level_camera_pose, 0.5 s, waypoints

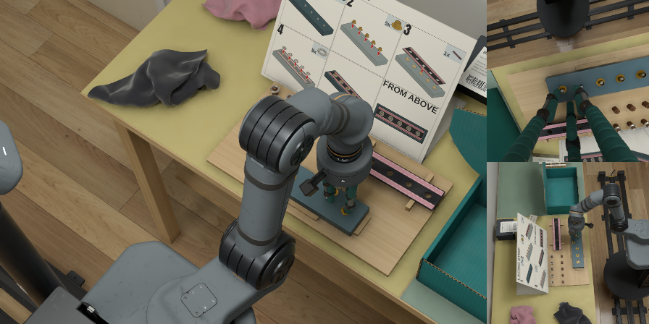R 78 1444 738, 1 100 0, -99 1 12, 32. Camera 2362, -7 86 50, 100 8 0
R520861434501600500401501512032

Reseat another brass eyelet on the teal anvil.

R516861443501600500401501512032
